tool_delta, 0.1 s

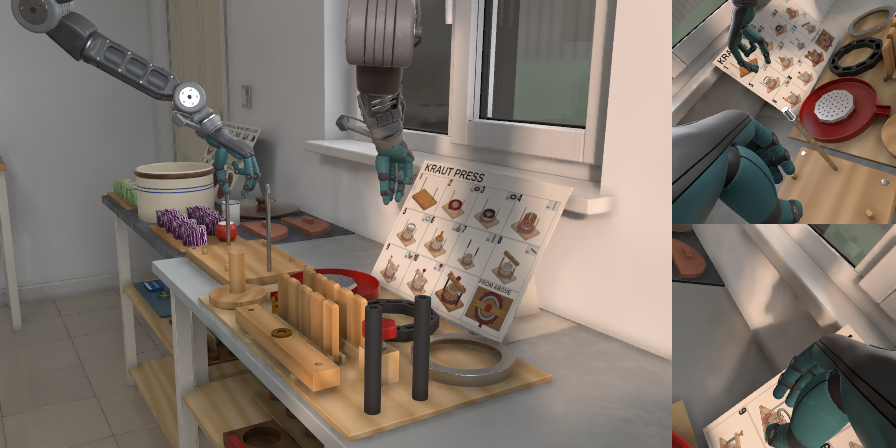R 116 266 1416, -1 100 0, 45 1 89, 26, tips 15 26 124, 24 67 125, 6 67 125, -10 40 66. L -225 263 1495, 0 100 2, -99 0 12, 26, tips 15 -26 124, 24 -67 125, 6 -67 125, -10 -40 66. Base. Camera 466, 0 22 97, 100 0 0

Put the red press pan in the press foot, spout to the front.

R499497503500499493500t500500500i500500500r500500500 L509497495499500500501t500501500i500500500m500500500r500500500 B500500500
